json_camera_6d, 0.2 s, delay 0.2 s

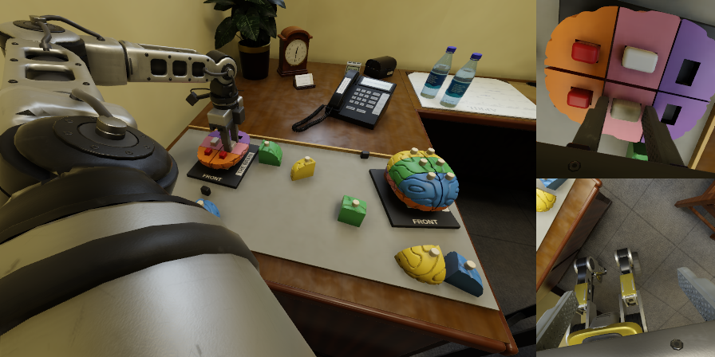R 307 136 45, 0 71 71, 58 57 -58, 110. L -107 -103 659, 1 70 71, 32 -67 66, 38. Base. Head 54 45. Camera 1231, 0 -71 -71
{"right": {"position": [0.307, 0.136, 0.045], "rotation": [0.812, -0.412, 0.413, 0.583, 0.573, -0.575], "gripper": 0.110}, "left": {"position": [-0.107, -0.103, 0.659], "rotation": [-0.947, -0.225, 0.231, 0.323, -0.674, 0.665], "gripper": 0.038}, "base": [0.000, 0.000, 0.000], "head": [0.948, 0.784]}

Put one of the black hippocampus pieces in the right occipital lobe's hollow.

{"right": {"position": [0.307, 0.136, 0.045], "rotation": [0.812, -0.412, 0.413, 0.583, 0.574, -0.575], "gripper": 0.110}, "left": {"position": [-0.110, -0.114, 0.640], "rotation": [-0.947, -0.224, 0.232, 0.322, -0.674, 0.665], "gripper": 0.037}, "base": [0.000, 0.000, 0.000], "head": [0.948, 0.784]}
